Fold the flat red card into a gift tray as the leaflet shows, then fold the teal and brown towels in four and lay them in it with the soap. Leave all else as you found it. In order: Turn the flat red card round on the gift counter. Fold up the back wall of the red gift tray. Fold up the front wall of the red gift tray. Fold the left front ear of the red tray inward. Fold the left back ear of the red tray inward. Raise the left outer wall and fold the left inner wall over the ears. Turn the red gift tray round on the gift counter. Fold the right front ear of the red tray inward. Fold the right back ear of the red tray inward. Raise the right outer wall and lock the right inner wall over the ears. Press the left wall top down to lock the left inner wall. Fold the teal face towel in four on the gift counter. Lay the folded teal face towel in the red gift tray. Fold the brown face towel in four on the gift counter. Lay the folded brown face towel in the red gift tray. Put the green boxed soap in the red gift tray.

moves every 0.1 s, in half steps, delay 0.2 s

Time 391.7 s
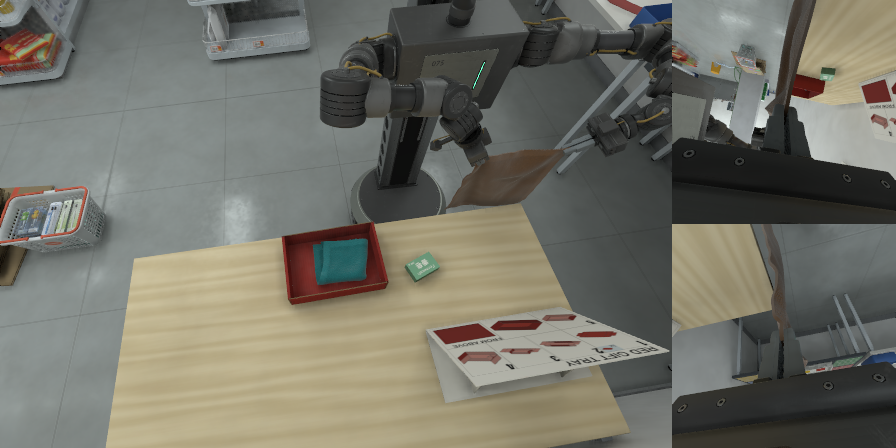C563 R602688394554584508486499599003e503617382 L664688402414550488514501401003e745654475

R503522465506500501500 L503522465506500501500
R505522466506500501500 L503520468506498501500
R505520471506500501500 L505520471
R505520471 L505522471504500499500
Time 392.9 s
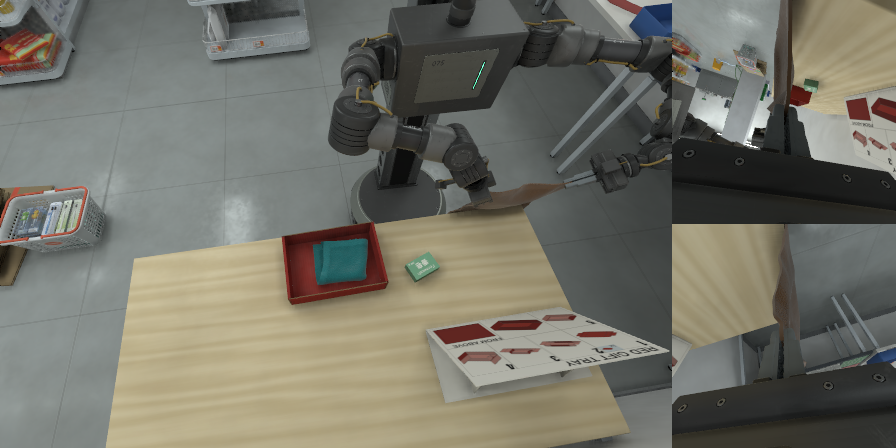C563 R605702373552584517486489598003e507630376 L667702382413550493514511402003e741651453

R505522471503500500500e514512495 L504522472503500500500
R504522472e514516495 L504524472503500500500
R503522470503500500500e514516495 L505524471503500500500
R503524470e516516495 L505524471503500500500
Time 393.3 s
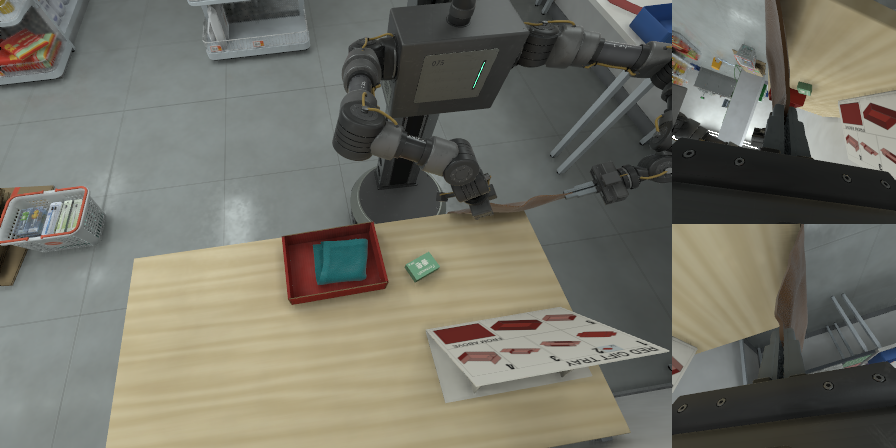C563 R606706367552583519486487598003e510633375 L668707375413550494514513402003e738652446

R505524471503500500500 L504522469503500500500
R505524471503502500500 L504522472503500500500
R504522472503502500500 L504524472503500500500
R504522472503500500500 L504524469
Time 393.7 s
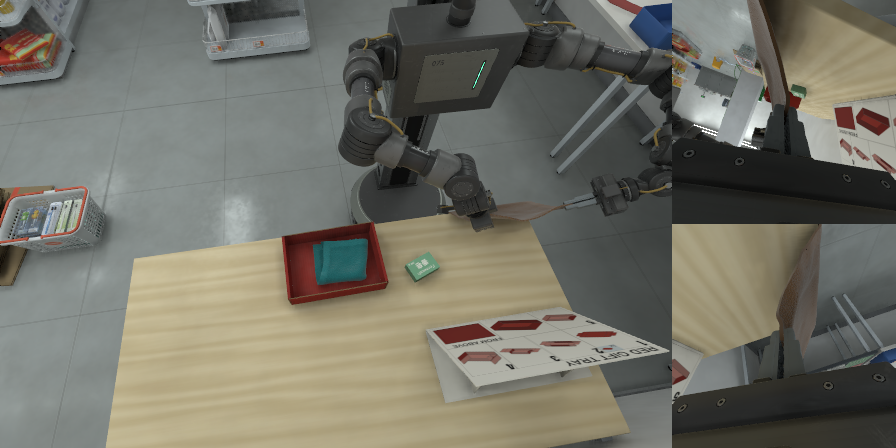C563 R607711360552583521486485598003e514636374 L669712369413549495514515402003e735653439

R505524471 L505524471503498500500
R504524469 L505522471
R505522471 L504522472
R504522472 L504522472
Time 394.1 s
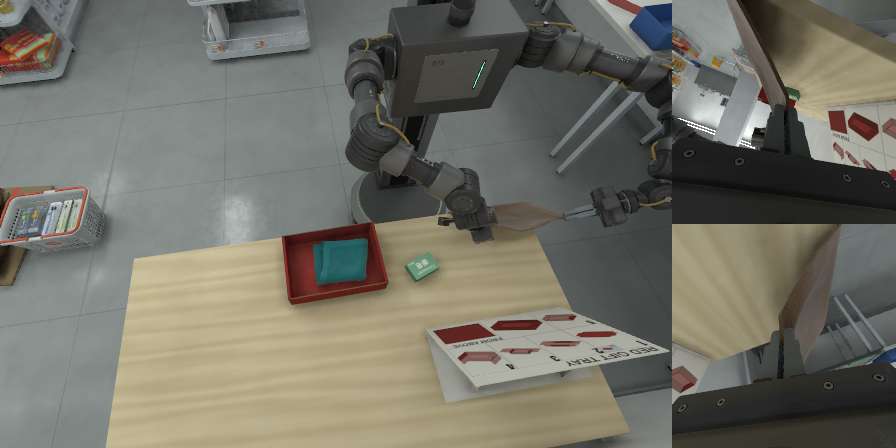C563 R607717354552583522486483598003e518640373 L670717363413549496514517403003e732656432

R504524472 L504524469499500498500
R504524469 L504526469
R504524469497502500500 L505524471497500500500
R505524471496500498500 L505522471
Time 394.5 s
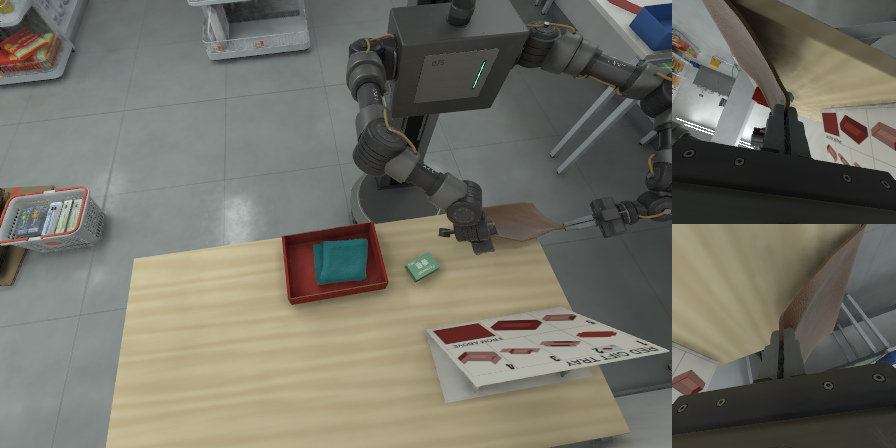C563 R608721348552583522486483598003e523644372 L671722356413549496514517402003e728658425

R504520472496500498500 L504520472497500500500
R504516472496500501500 L504516472496500498500
R503512475496500501500 L503512475496500498500
R503508478 L503510478496500498500
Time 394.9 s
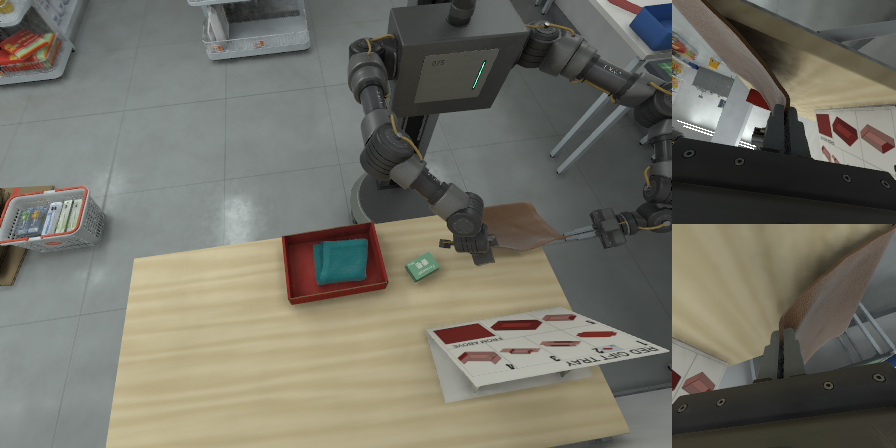C563 R609726341552583520486486598003e527648372 L672727350413549495514515402003e723662419

R503506480496500498500 L503508480497498500500
R502504483 L501504482497498500500
R502504486497502500500 L502502486497500500500
R502504489 L502502489
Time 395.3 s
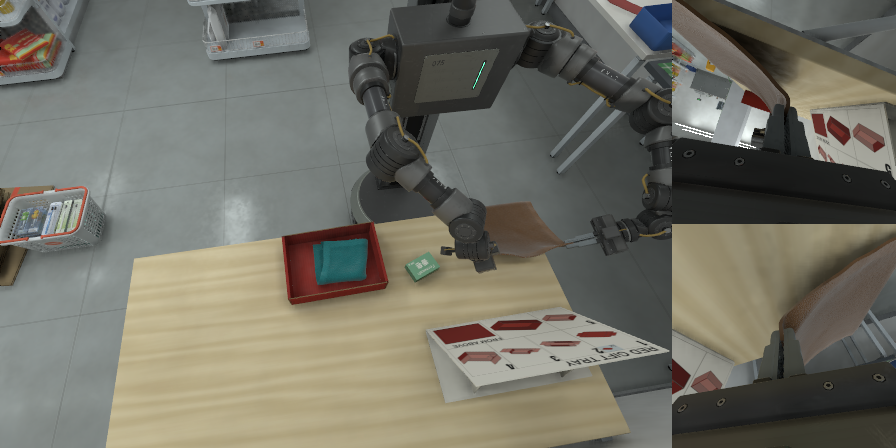C563 R610728336553583518485488598003e531650372 L673729345414550493515512402003e719664415

R501502492 L502502493498500501500
L499502496
R499500498
hold
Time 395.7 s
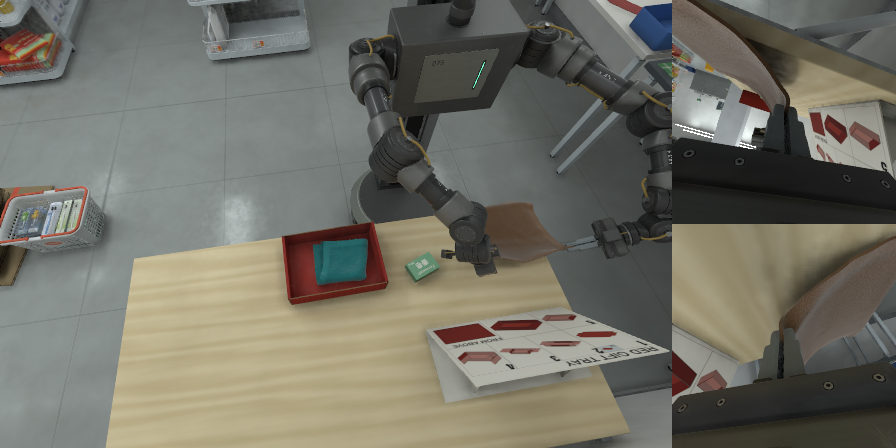C563 R610729334553583517486489598003e533651372 L673730343413550493514511402003e717665413

hold
R500500500
hold
hold
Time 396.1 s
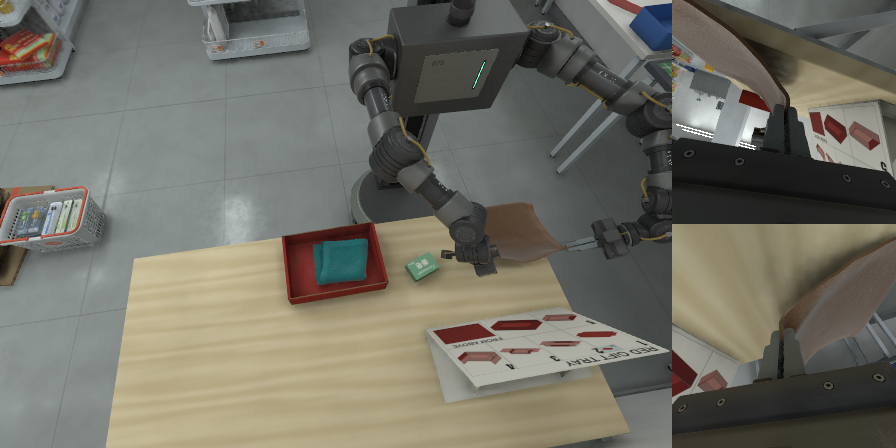C563 R610729334553583516486489598003e533651372 L673730343413550493514511402003e717665413

hold
hold
hold
hold
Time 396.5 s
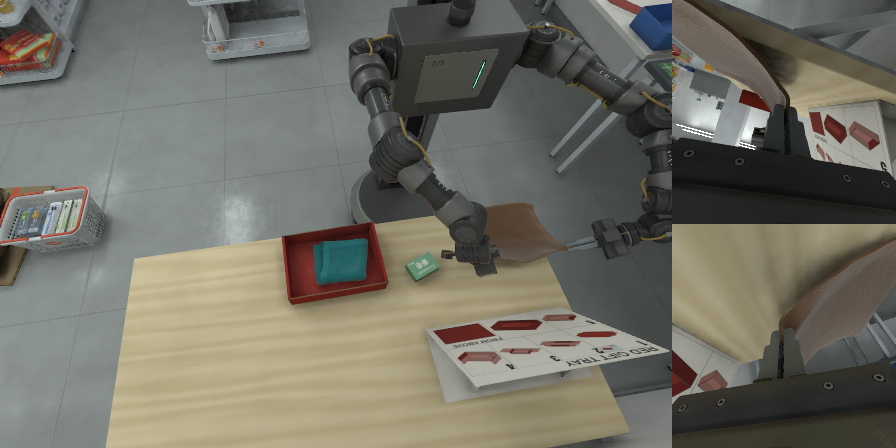C563 R610729334553583516486489598003e533651372 L673730343413550493514511402003e717665413

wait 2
R500500497497500500500 L500500500
R501500494 L502500499
R501500492497500500500 L502502499
R501502492497500500500
R501502492496500498500 L499502498
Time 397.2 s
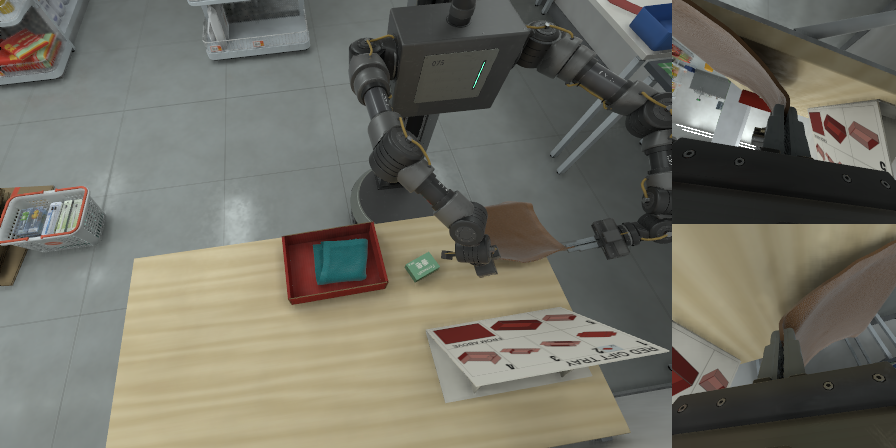C563 R610729333553584515486491599003e533651372 L673730343413550493514511402003e717665413

R501500494
R500500497
hold
R500500500498500501500
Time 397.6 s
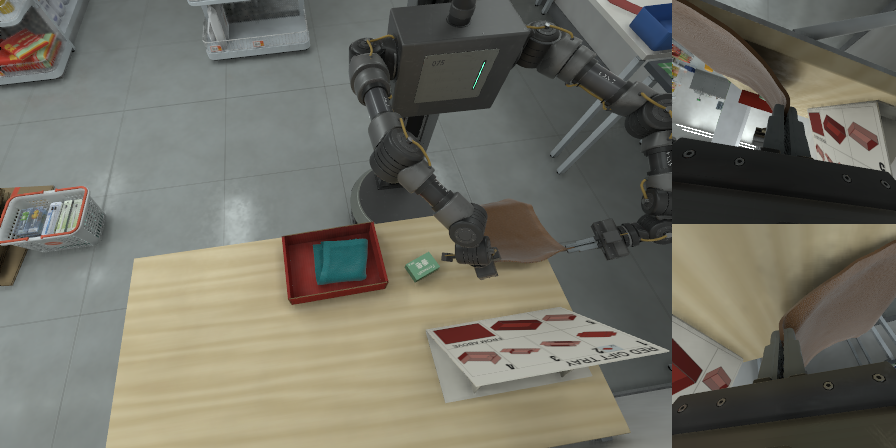C563 R611729332553583514486493599003e534651372 L673730342413550493514511402003e716665413

hold
hold
hold
hold
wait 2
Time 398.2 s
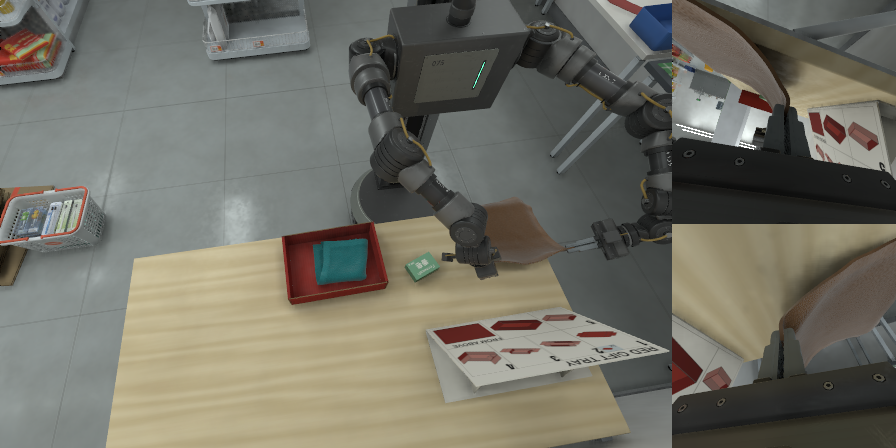C563 R611729332553584513486493599003e534651372 L673730342413550493514511402003e716665413

hold
R500500497 L500500500
L500500497499500498500
R500502497499500498500 L501500494
R501502494497500500500 L501500494497500500500
L499500496
R500500497 L500500497
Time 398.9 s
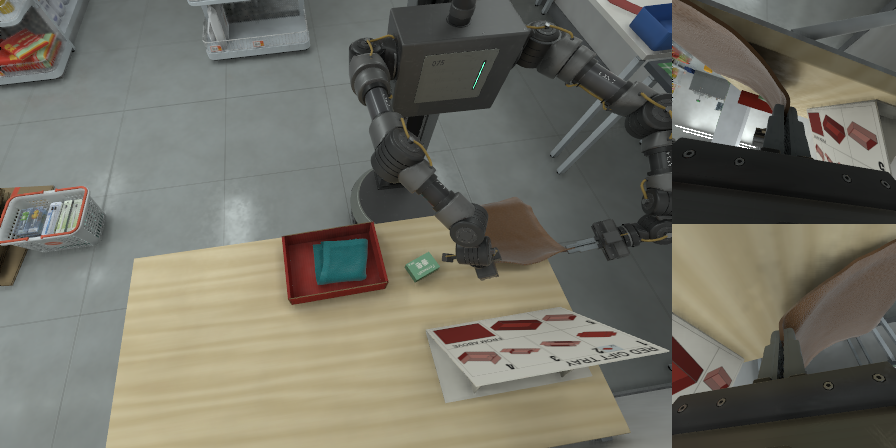C563 R611730331553584513486494599003e534652372 L673730342414550492515510402003e716665412

hold
hold
R500500500499500498500
hold
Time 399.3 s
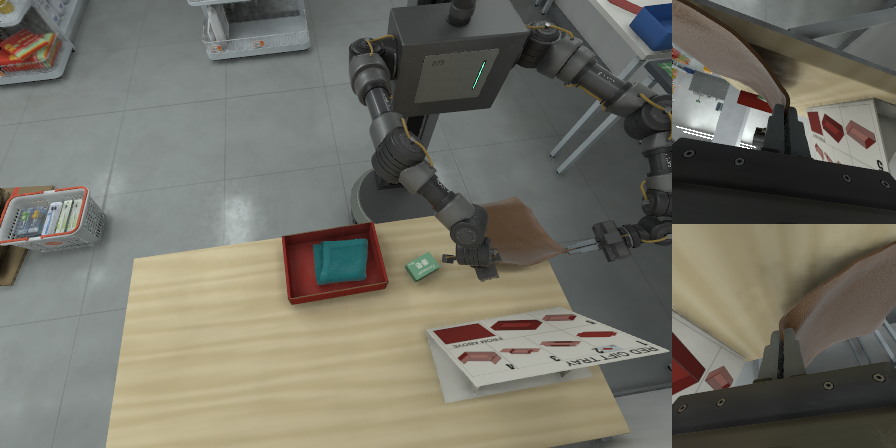C563 R611730330553584512486494599003e535652372 L673730341414550492514509401003e715666412

hold
hold
R498498501 L498498501
R498496504 L498496504
R499494508 L499494508
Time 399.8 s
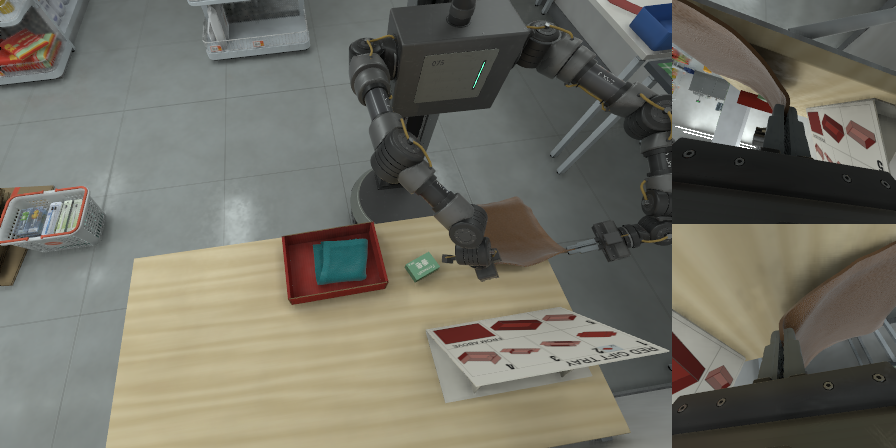C563 R611730330554584512486495599003e534652372 L673730341414550492514509401003e715666412

R497490512 L498490511
R496488518 L498488517497500500500
R497486522502500499500 L496484521
R495482526e474480499 L497482525497500500500
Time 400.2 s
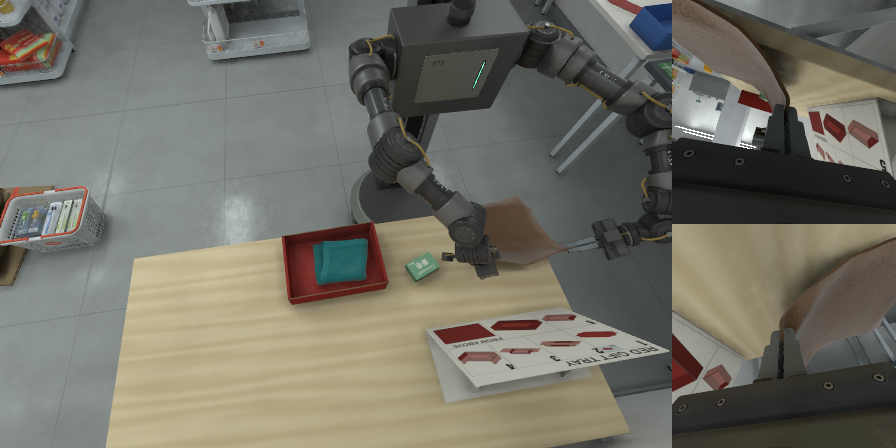C563 R611729332554584512486495599003e532651372 L673729342414550492515509401003e717665414

R493478530e473476501 L496478528497500500500
R494476535e467478500 L495476534497500500500e531476537
R495476539500498497500e463478501 L493474538494502499500
R494474542498498497500e461476502 L493472538492502499500
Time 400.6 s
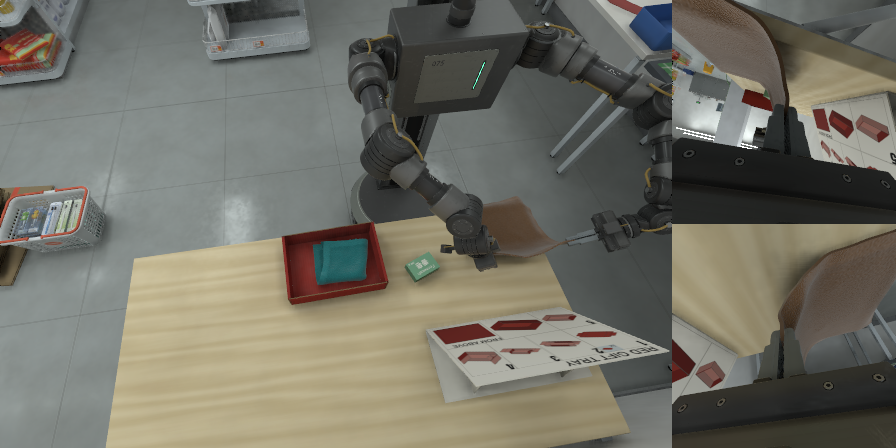C563 R610725337554583512486495599003e527647372 L672726347414550491515507401003e723662420

R493472543496500498500e461480502 L495472539492500499500
R493470540492500499500e462478503 L495472539492500499500
R493474540489500498500e464478505 L493474538489500498500
R493478538488500497500e469478506 L493482538487500500500
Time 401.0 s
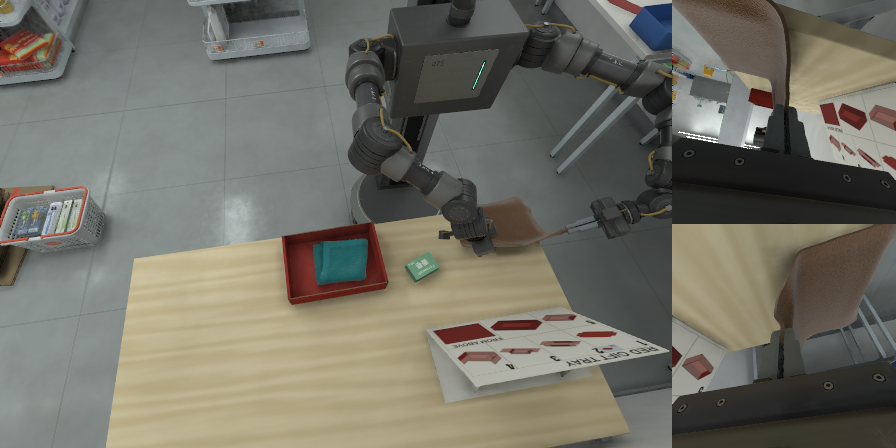C563 R609720346555583511486497599003e519642372 L671720355414550489514502401003e730657429

R492486536486500498500e474482505 L494490535486500498500
R493498538483500498500 L494500535483500498500
R494506535482500496500 L495510534480502497500
R495514534479498496500 L494518532478500497500
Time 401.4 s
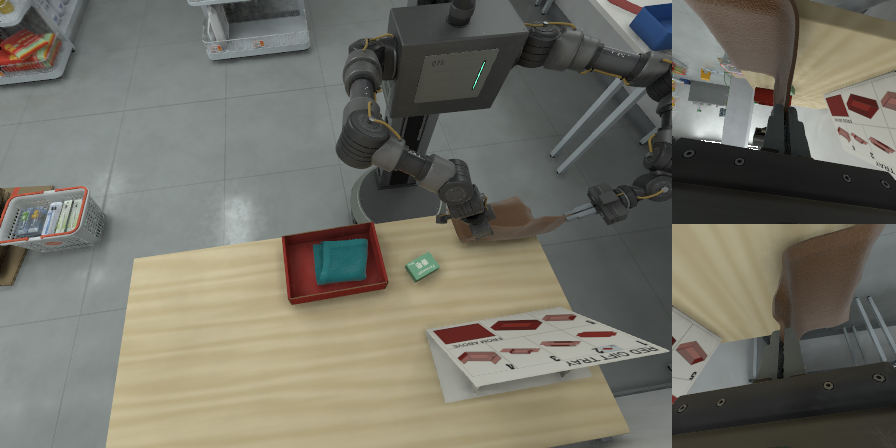C563 R607715354556583503486506599003e512638374 L670716363415550484515493401003e735655439

R496520531476498498500 L495520529476500495500
R494526532475500497500 L496524531475500497500
R494526532474500495500 L497526530475500497500
R496526531474500495500 L495524529475500497500
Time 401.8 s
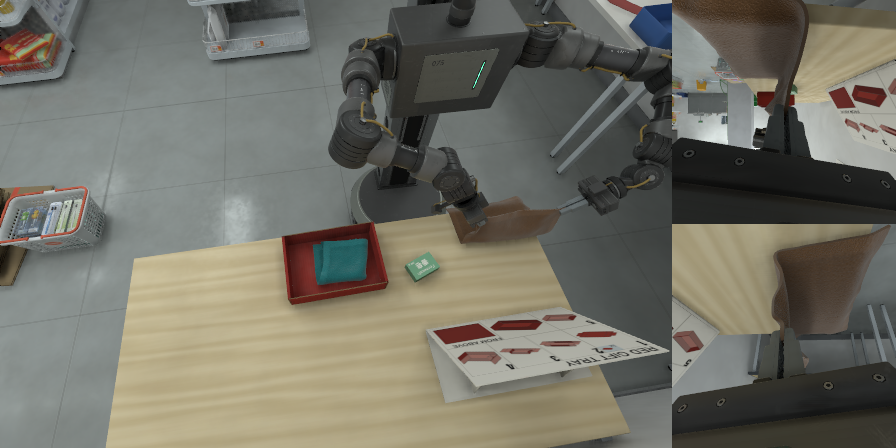C563 R606718361558581491485522597003e508639374 L669719370416549476514477404003e739658448

R495524529475502497500 L495522529476500495500
R495524529476502495500 L496524528476500495500
R496524528476500495500e511532494 L496524528475500497500
R496526528475500497500e510534497 L495522526475500497500
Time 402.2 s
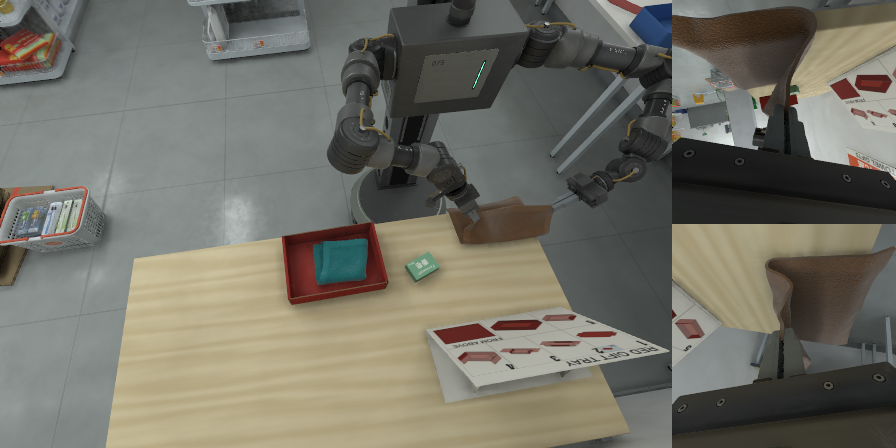C563 R605724368560575474487542590003e508645373 L668725377417545467513457410003e742662457

R495524526475500497500e511544494 L497522525478500497500
R495522524476500495500e505548496 L498522524479500496500
R496520521479500496500e499554498 L496520521480500497500
R496518518482500496500e491560502 L496516518483500498500
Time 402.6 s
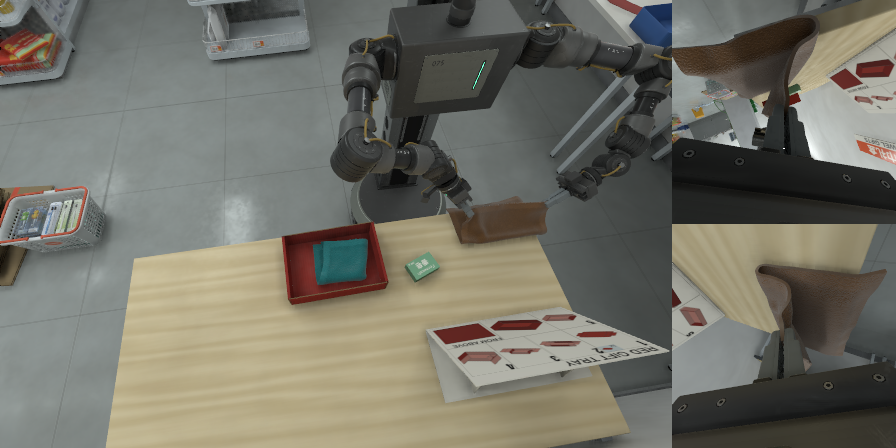C563 R605729374562569462488556582003e510651372 L667729382418541460512444418003e743664461

R498514514485500497500e486560505 L498514514486500498500
R498512511488500497500e486554508 L498512511488500497500
R497510510490500500500e485550507 L497510510489500498500
R498506507494500499500e485538507 L498506507
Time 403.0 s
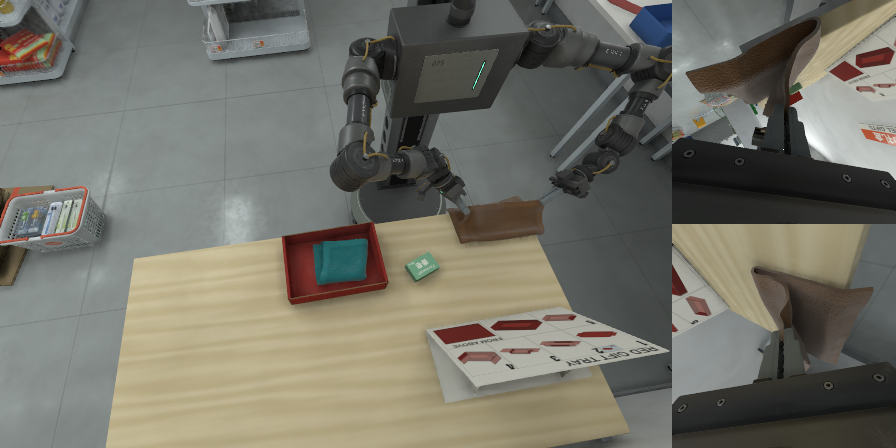C563 R604732378564562453490567574003e509663372 L667733386419537455511434426003e743666464

R500502503496500498500e489524506 L498504504497500500500
Re492514503
R500500500
hold
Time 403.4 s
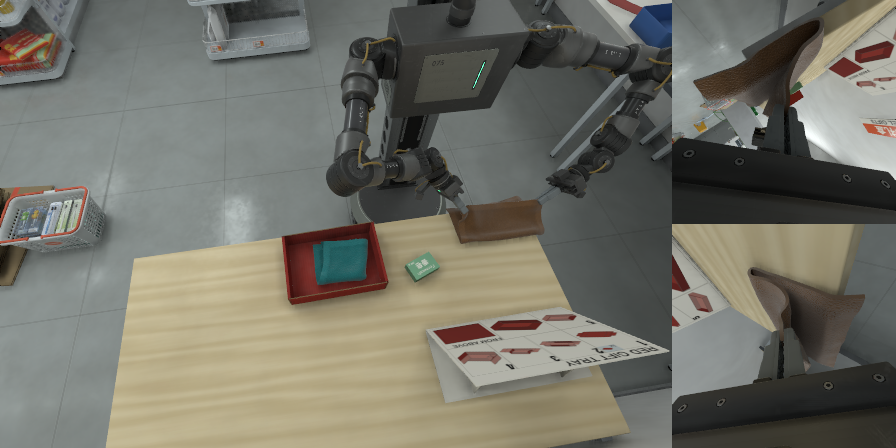C563 R604734379564559450490570570003e506671373 L666735387419536453510430430003e743667465

hold
R500500503498500501500 L500500503497500500500
R499502506496500501500 L498502504
R500506510493500498500 L499506508493500498500
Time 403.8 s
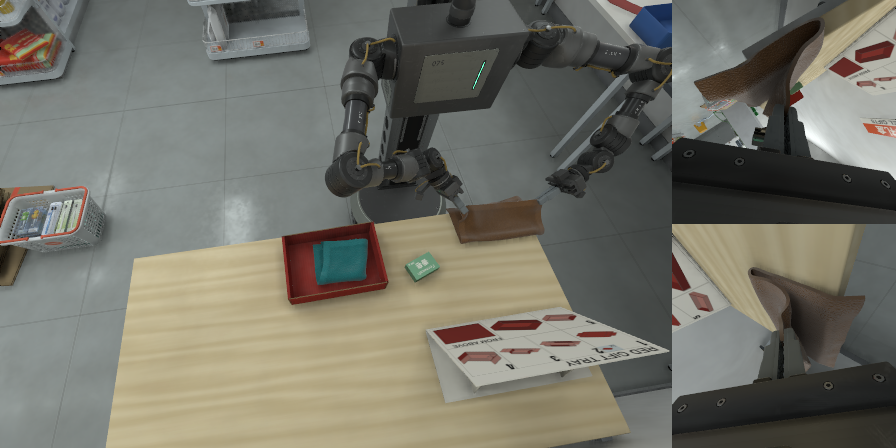C563 R604734379564558450490571570003e505672374 L666735388419536453510430430003e743667465

R500508513490500497500 L497510512489498498500
R497508512488500497500 L495510514489498498500
R497506512486500495500 L495510514488500497500
R494508509485500497500 L495510514486500498500
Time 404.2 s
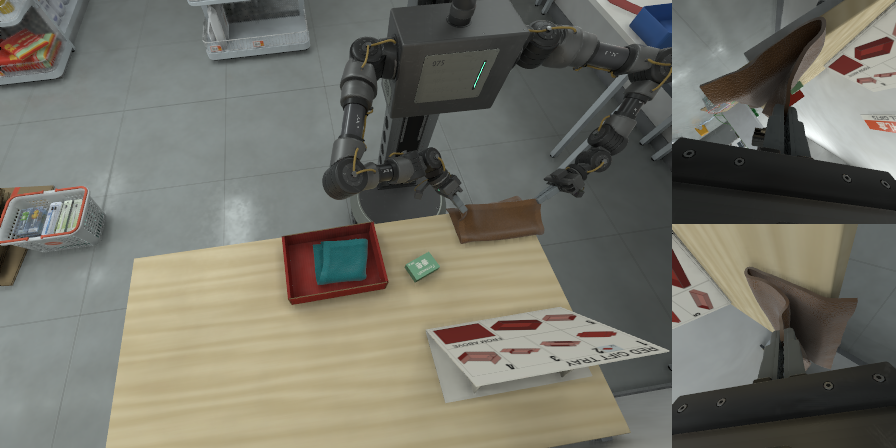C563 R604736381564555447490574566003e500689379 L666736390420533450510425434003e743668466

R492508506482500496500 L495512516484500499500
R492514506480502497500 L496514518483500498500
R490516507479504496500 L495514519480500497500
R491518512476502495500 L493516520478502497500
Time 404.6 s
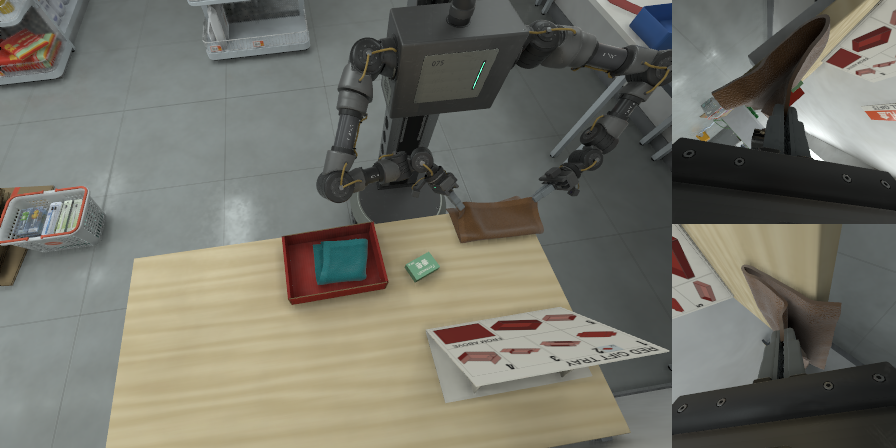C563 R603738385566550444491580560003e496713394 L665738392420530447509420441003e743670467

R491516514474502495500 L493516520476502498500
R493514518474502495500e503546563 L493514520476504498500
R494510515475502497500 L495512519478504497500
R495508514480500497500 L494510515480502497500
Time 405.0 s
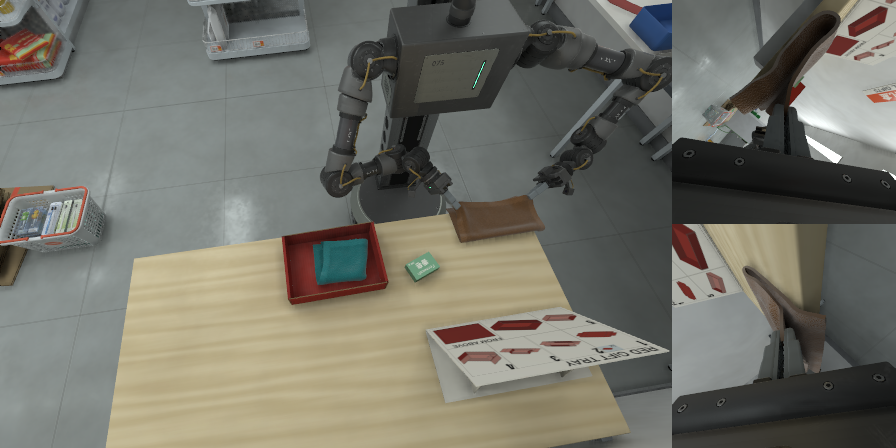C563 R601741387566539436493588546003e497731412 L664742396420523444507411454003e742674467

R496506511486500498500 L496508511486502498500
R498504507492500499500 L498504507492502499500
R500502503494500499500 L498502504496502501500
hold
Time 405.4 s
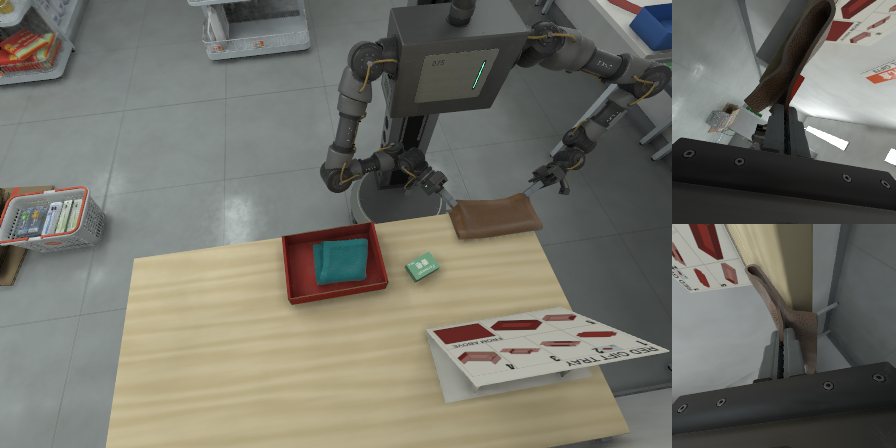C563 R600743390566527430495595532003e496737421 L663744400419516443504405468003e741678466

hold
hold
R500502503
R499502506
R499502506
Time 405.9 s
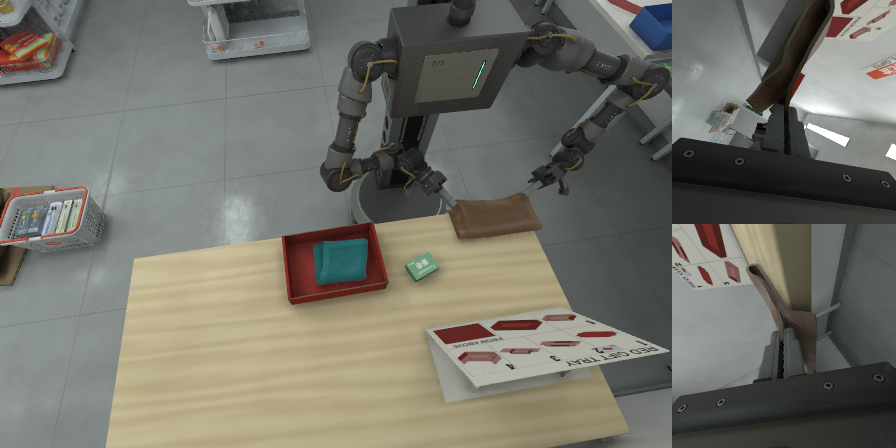C563 R600743391567526430496595531003e496737421 L663744400419515443504405469003e741679465

R498502504500500500515 L500500500500500500515
hold
hold
hold
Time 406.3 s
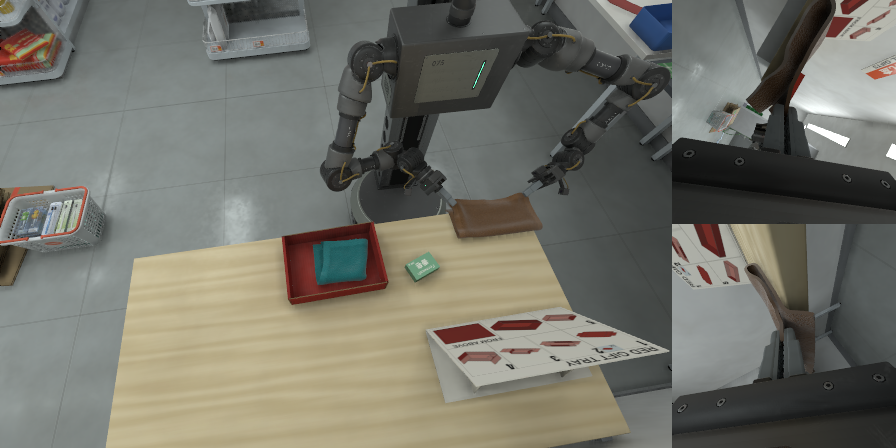C563 R600744392567526430495595531006e496737422 L663744400419515443505405469003e741679465

hold
R500498503 L501498502
R498498504 L504498505
R496498508 L506498508
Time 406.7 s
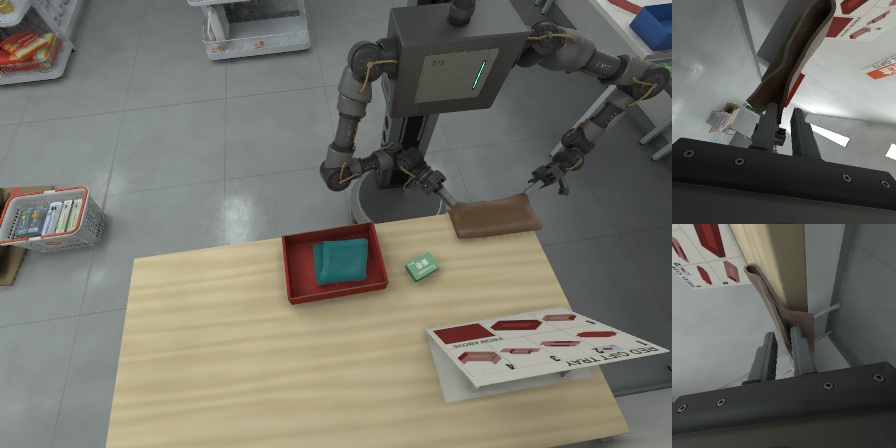C563 R600744392567526430495595531018e496737422 L663744400419515443505405469018e741679465

R491496512 L511498512
R489496516 L515496513
R486494518e487510530 L519494515
R483492521e480514540 L522496516e505492529
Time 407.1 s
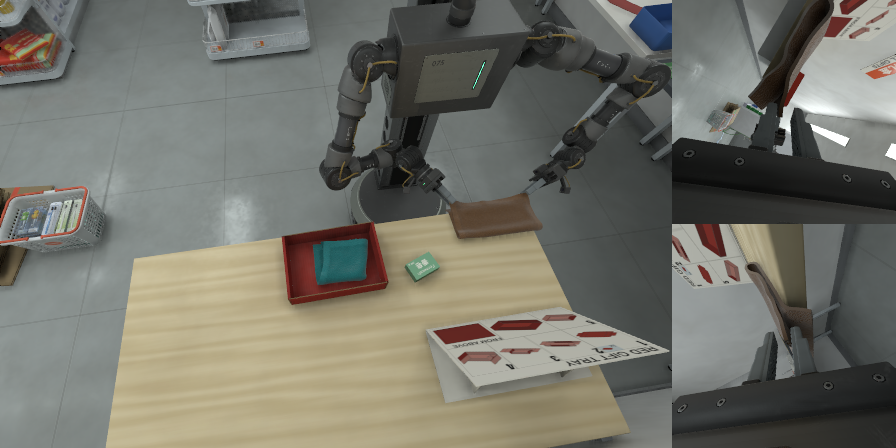C563 R599743394567526430496595531018e495738424 L665744402419515443505405469018e742678467

R480492520 L525496516
R478494514 L524498512497500500500
R478494504499500498532 L522498506494504499540
R477496500 L523502497489508498540
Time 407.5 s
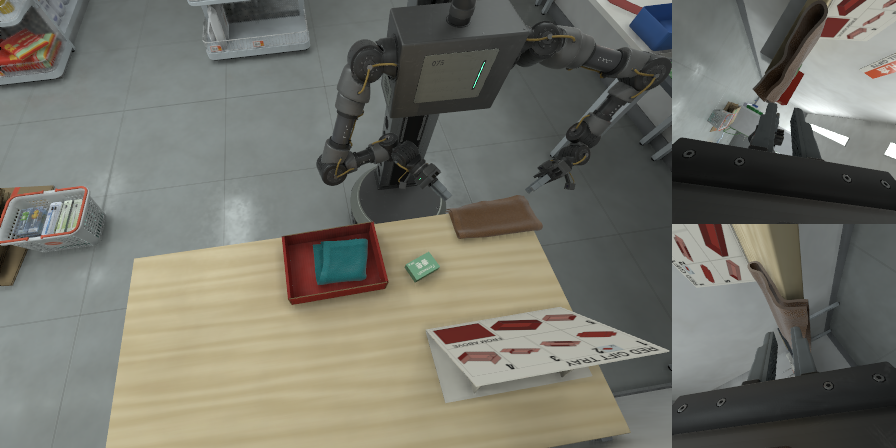C563 R595742398567526430495595531018e492740431 L670743405419515443504405469018e743676472

R475496497497498500500 L522502493482514499540
R472496496497498500500 L520502490476518498540
R469496496496498498500 L522502486473520498540
R468496494493498498500 L518504484474520499528
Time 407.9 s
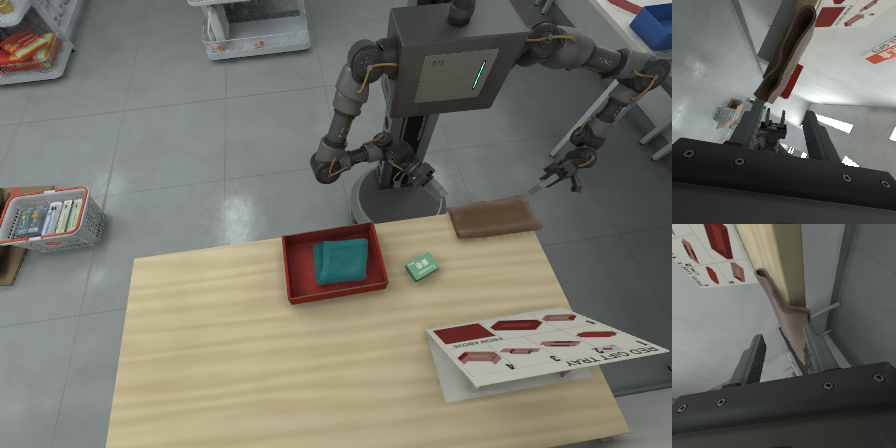C563 R590741398567525430496596529050e487738431 L675743405415510449502402479055e743676472

R467498493493496498500 L514504482476520501500
R467498493494496499500 L510504480481516502500
R467496493494496499500 L506504478485514504500
R466496495495496496500e456464486 L500506477490514507500
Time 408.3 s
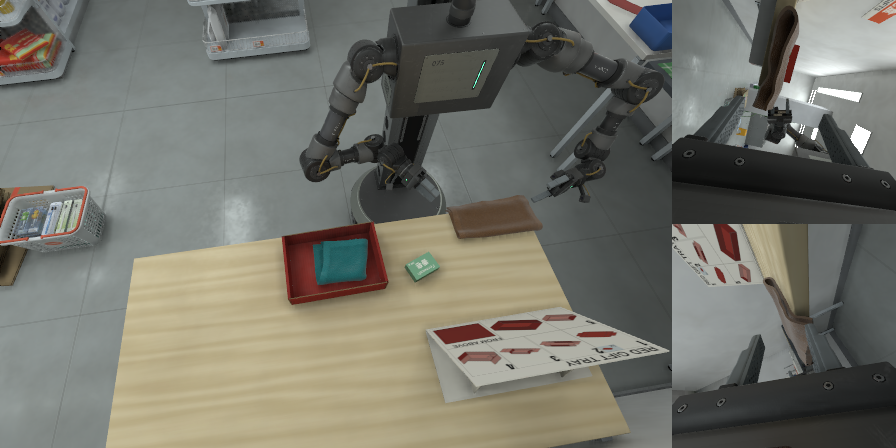C563 R582740396569521431496597525050e475732430 L678744401408500462500400499090e739684464

R468496494495494496500 L498506474494516509500
R467496493495494496500 L496508468497516510500
R468496491496496498500 L493508468500516510500
R471498492496496498500 L491506472500516510500
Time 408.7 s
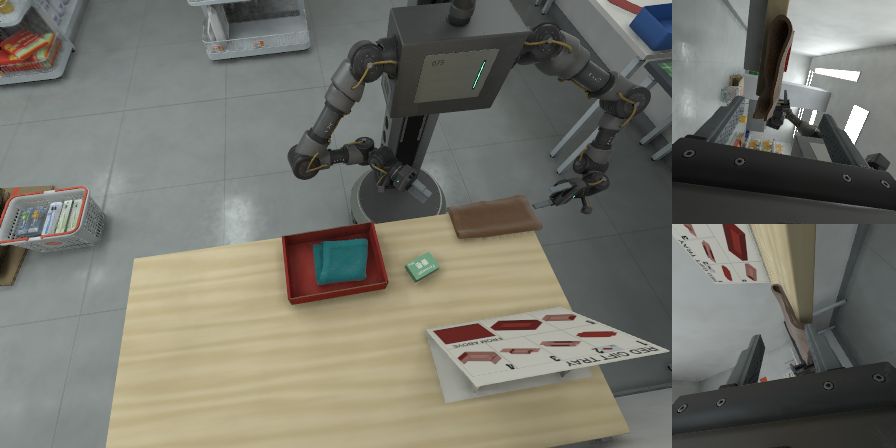C563 R576739395572517432497598521050e468726428 L679745396404494472505400503090e735692459

R474496492496494498500 L492504473498514511500
R475496494497494500500 L490504477500510510500
R478498494497494500500 L489504483500506507500
R482496493 L489500486498504504500
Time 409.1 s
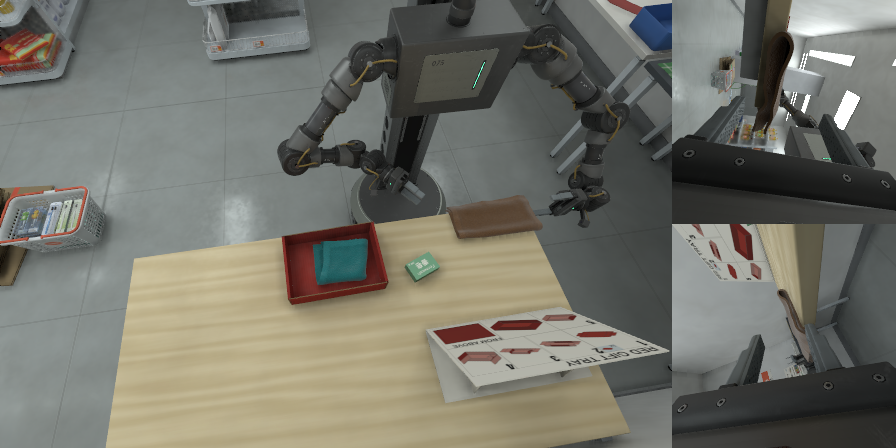C563 R570739394574514435498598519050e460718427 L677747390403486482513401503090e727706454

R488498494499496498500 L490500490500504503500
R493498498 L491500492500502503500
R496500498
R497498500 L499500498
